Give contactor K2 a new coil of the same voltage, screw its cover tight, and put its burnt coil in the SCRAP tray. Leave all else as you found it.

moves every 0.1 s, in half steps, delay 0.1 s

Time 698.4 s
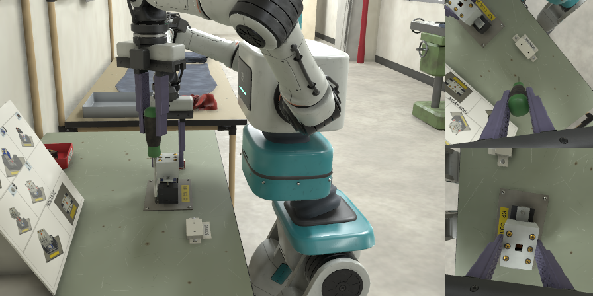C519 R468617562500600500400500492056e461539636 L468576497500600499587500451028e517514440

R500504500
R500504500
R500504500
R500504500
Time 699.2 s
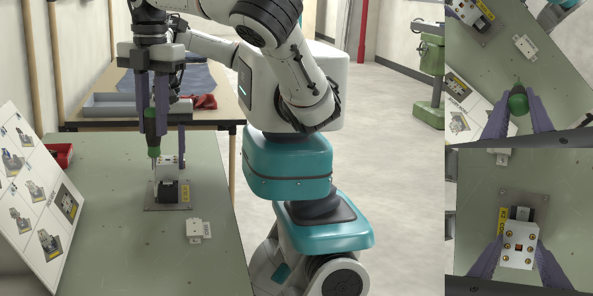C519 R468619562500600500400500492056e460540636 L468577497500600499587500451028e517514440

R500506500
R500506500
R500506500
hold
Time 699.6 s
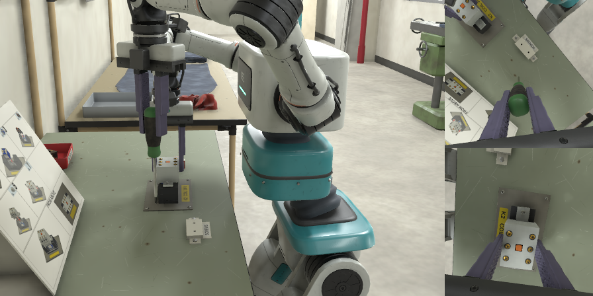C519 R468621562500600500400500492056e460541636 L468577497500600499587500451028e517514440

hold
R500500500500500500526
hold
hold
hold
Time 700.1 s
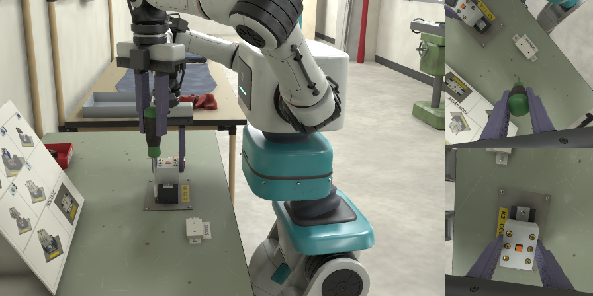C519 R468621562500600500400500492068e460541636 L468577497500600499587500451028e517514440

hold
hold
R500498500
R500484500
R498466501
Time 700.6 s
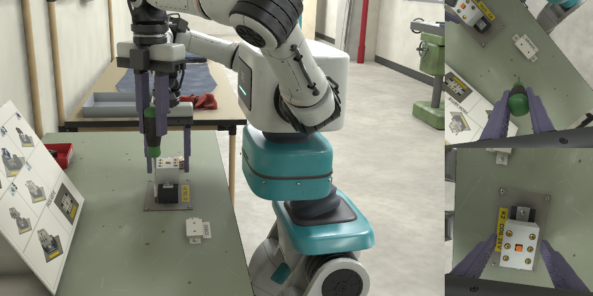C519 R468621562500600500400500492082e460540636 L468577497500600499587500451028e517514440

R488446507
R476438517
R450458533
R429484549e516504544
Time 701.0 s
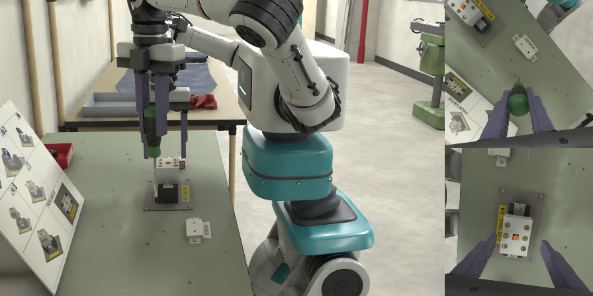C519 R464609564500600500400500492082e463537641 L468577496500600499587500451028e517514440

R417498556e515508543
R416498554 L499500503
R419500555 L501500516
R417502556 L502498537
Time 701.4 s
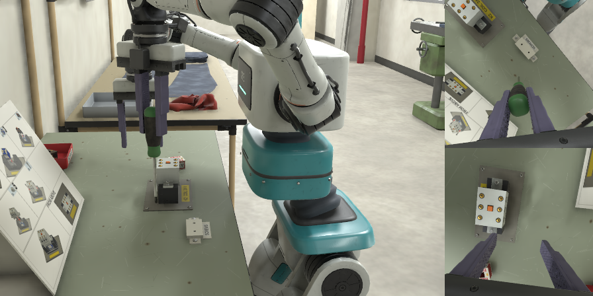C519 R448608575501600500400501492082e466539648 L468577497500600499587500451028e517514440

R417502556 L500496561
R418500553 L501496582e471466556
R423500550 L501496596e467462568
R432500547 L501494600e464468571
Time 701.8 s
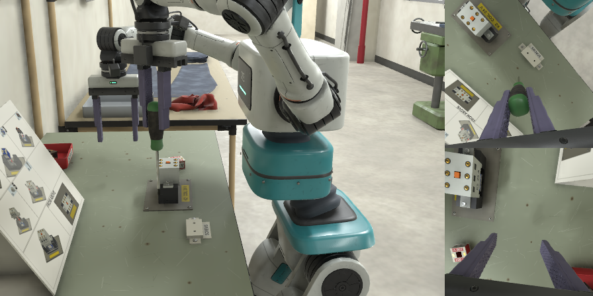C519 R427608589501600500400501492082e467543653 L468576512500600499587499451028e510507453

R448500534 L501496600e466474575
R466500521 L501496600e468478578
R485500509 L501494600e471482579
L501498593e475486577
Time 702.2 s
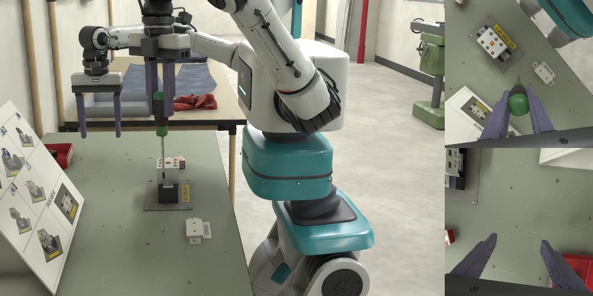C519 R418608595501600500400501492082e466544652 L468575532500600499587499451028e504502467

L501518570
L501536544
L500540519
L499534503
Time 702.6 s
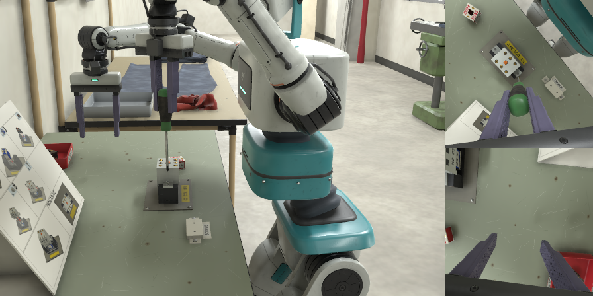C519 R417608596500600500400500492082e466544653 L469580548500600499587499451028e498502481

L499518498
hold
hold
L502502499
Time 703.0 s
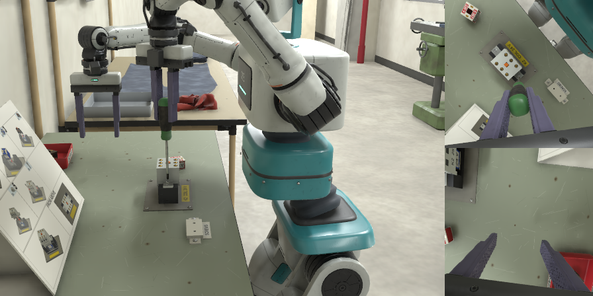C519 R418608596500600500400500492082e466544653 L469584548500600499587500451028e497502480

L502506499
L502512499
L502516499500506500500
L500510500500542500500
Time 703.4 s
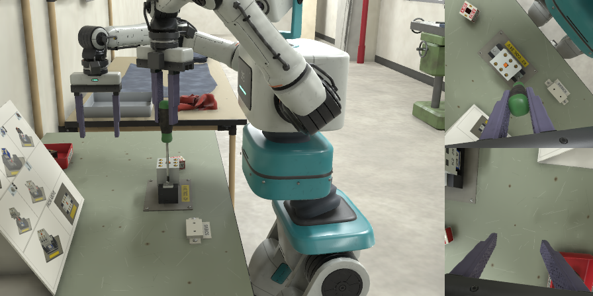C519 R418608596500600500400500492082e466544653 L469586548500600500586500450029e497503480

L500506500500582500500e475526487
L500506500500600500500
L500506500500604500500e469536484
L498506501501604497500
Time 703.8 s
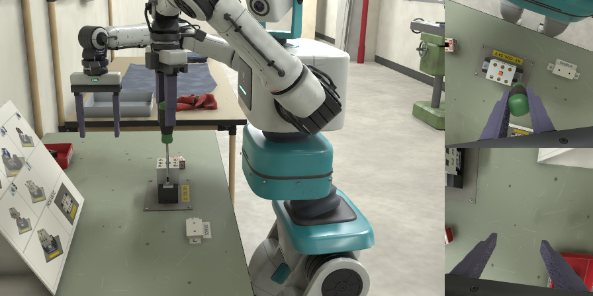C519 R418608596500600500400500492082e466544653 L469586548499600499534500406028e491509477

L498506501501604497500e472536489
L500506500502604499500
L500506500502604499500
L500506500502604499500e477534493
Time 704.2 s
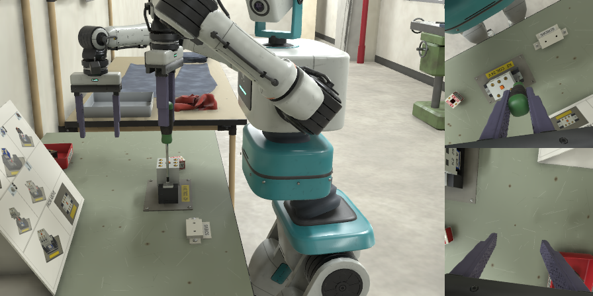C519 R418608596500600500400500492082e466544653 L469586548499600500458500409028e485517475

L500506500502604499500
L501506502500606500500
R500500500 L501506502500606500500e480534498
L500506500501604497500
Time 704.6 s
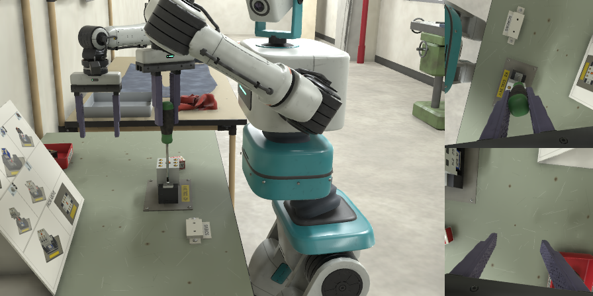C519 R418608596500600500400500492082e466544653 L469586548499600500406499467028e481524474

L500506500501604497500
L500506500502604499500e484530501
L502506499502604499500
L502504499502604499500
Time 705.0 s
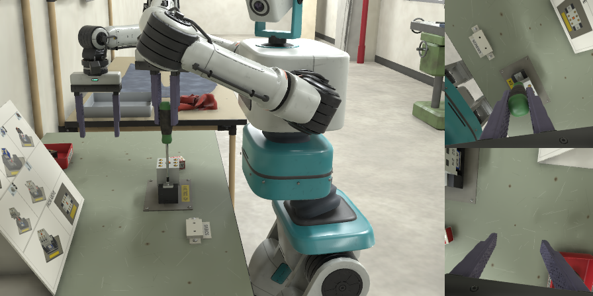C519 R418608596500600500400500492082e466544653 L469586548500600501410500543028e477530474

L500504500499604498500e486530504
L500504500499604498500
L500504500500604500500e497508499
L502504499502604499500e500500500
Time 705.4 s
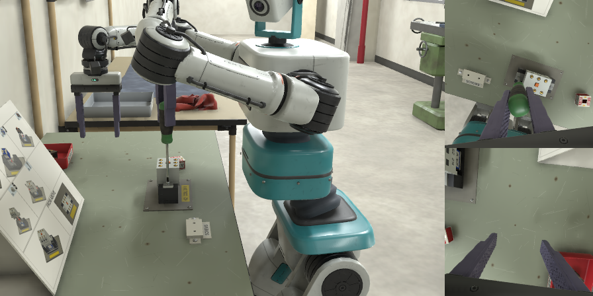C519 R418608596500600500400500492082e466544653 L469586548500600500467500594028e475535475

L502504499500604500500e500500500
L500504500499604498500e500500500
L500504500499604498500e498504501
L500504500500604500500e500500500
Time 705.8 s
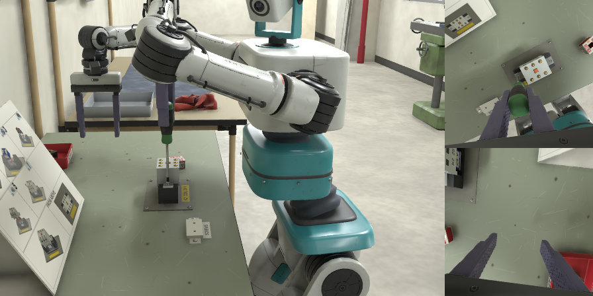C519 R418608596500600500400500492082e466544653 L469586548500600500543500590028e475535475

L500504500500606500500e498504501
L499504498499606498500
L499504498499596498500
L499498498500552500500
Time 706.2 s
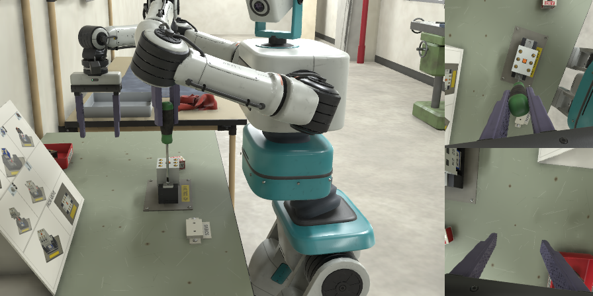C519 R418608596500600500400500492082e466544653 L469586548500600499591500542028e474536476

L500492500500500500500
L500490500500450500500e508478497
L500496500500416500500e513470494
L500498500500402500500
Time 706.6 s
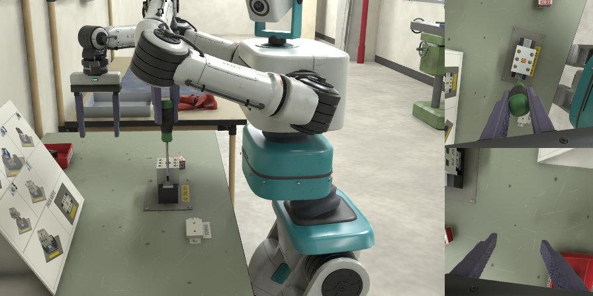C519 R418608596500600500400500492082e466544653 L469585548500600500579500561028e475534475

L500498500500398500500
L500498500500398500500e514470496
L503500501500398500500
L501500502500398500500e517468497
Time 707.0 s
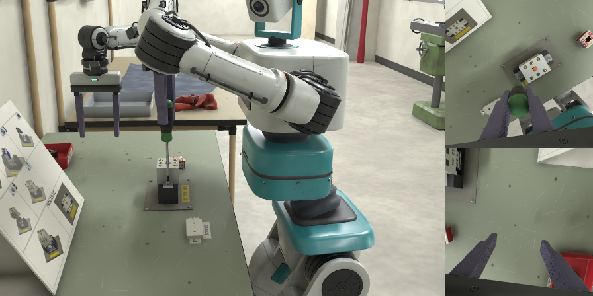C519 R418608596500600500400500492082e466544653 L469585548501600500513500599028e478529474

L500500500500398500500
L500498500498398501500
L500498500498398501500e517470501
L501500502500398500500
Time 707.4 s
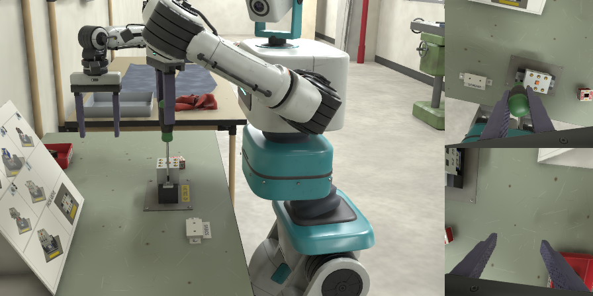C519 R418608596500600500400500492082e466544653 L469585548500600500448500585028e481524474

L500500500500398500500
L500500500500398500500
L498498501500398500500
L500500500500398500500e522468505
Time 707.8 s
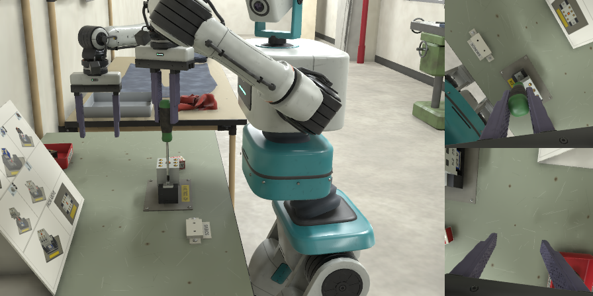C519 R418608596500600500400500492082e466544653 L469585548500600501401500513028e485517475

L500500500500398500500
L500498500500398500500e527464509
L500498500500398500500
L500500500500398500500e530466514
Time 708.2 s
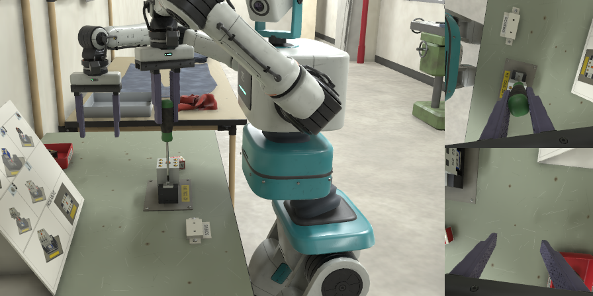C519 R418608596500600500400500492082e466544653 L469584548500600501421500439028e491509476

L500500500500400500500
L500498500500400500500e530466519
L500500500500398500500
L500500500500398500500
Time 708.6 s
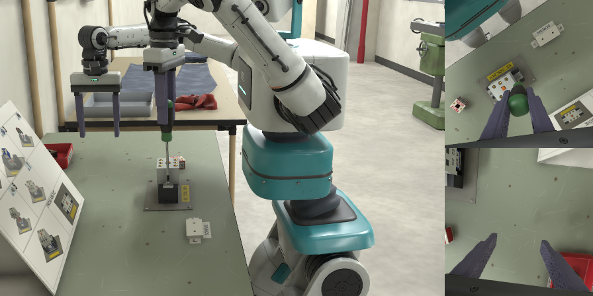C519 R418608596500600500400500492082e466544653 L469585548499600500486500401028e498502480

L500500500500406500500e516486511
L500506500500442500500
L500514500500480500500
hold
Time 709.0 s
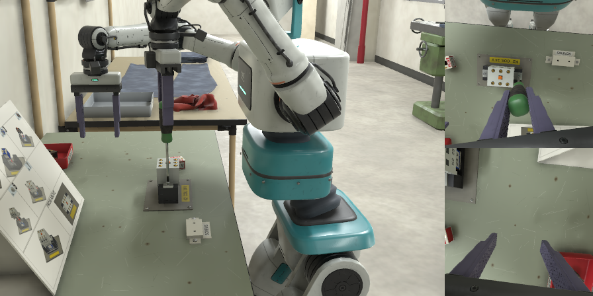C519 R418608596500600500400500492082e466544653 L469586548499600500532500405029e500500482

L500506500
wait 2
L500506500500544500500
L500506500500590500500
L499506498502604499500e465536474
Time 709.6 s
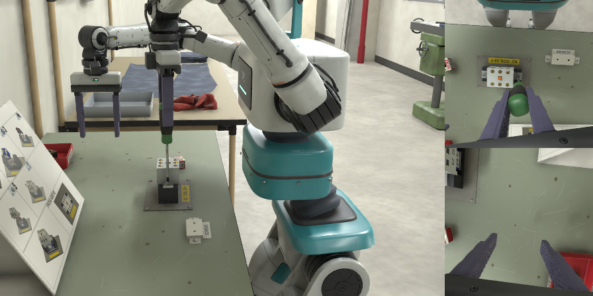C519 R418608596500600500400500492082e466544653 L469586548499600499510499400028e496503480

L499506498502606499500
L500506500502606499500e470536481
L500506500502606499500
L500506500502606499500
